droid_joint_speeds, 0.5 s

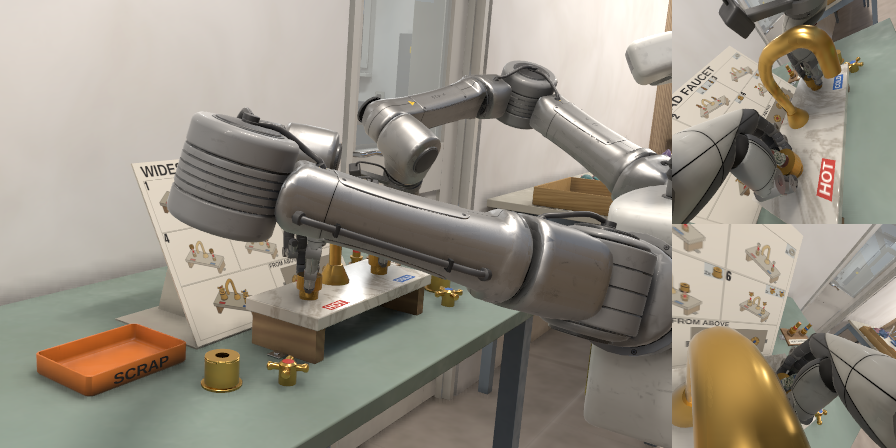R joints 111 46 -89 104 -96 100 -56, 556 -96 108, 0 0 -100, 67 -74 0, 31, tips 15 29 134, 26 76 135, 7 76 135, -11 44 69. L joints 93 70 -78 110 -84 51 -165, 557 108 106, 1 0 -100, -67 74 -1, 33, tips 15 -27 134, 26 -76 135, 7 -76 134, -11 -44 70. Torso joints 555. Base. Camera -112 996 428, 56 -80 -21, -81 -58 5

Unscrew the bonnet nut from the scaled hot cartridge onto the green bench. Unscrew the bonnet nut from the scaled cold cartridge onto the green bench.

[-0.01, 0.16, 0.03, 0.19, -0.16, -0.28, -0.44, 0.85, -0.001, -0.006, 0.004, 0.001, 0.001, 0.001, 0.000, 0.001, 0.002, 0.000, 0.001, -0.010, 0.21, -0.05, -0.14, 0.12, -0.38, 0.16, 0.90, 0.85, -0.001, -0.004, 0.000, 0.001, 0.004, 0.000, 0.000, 0.003, 0.000, 0.000, 0.000, -0.008, 0.001, 0.000, 0.000, -0.001]
